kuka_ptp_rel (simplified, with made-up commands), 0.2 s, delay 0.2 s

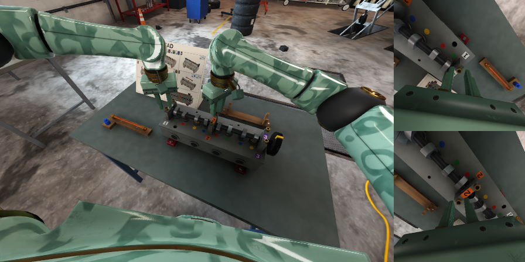R joints 87 9 -76 80 123 -125 -113, 498 -9 178, 0 -1 -100, -71 70 0, 23. L joints 114 36 -115 97 129 -89 97, 497 190 178, 0 0 -100, -27 96 0, 24. Torso joints 354. Base. Camera 133 11 531, 59 9 -80, 15 -99 0

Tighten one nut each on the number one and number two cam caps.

R: PTP_REL {A1 -0.32, A2 -0.02, A3 0.03, A4 -0.01, A5 -0.64, A6 0.26, A7 -0.24}
L: PTP_REL {A1 -0.21, A2 0.05, A3 -0.04, A4 -0.03, A5 -0.23, A6 0.16, A7 -0.10}
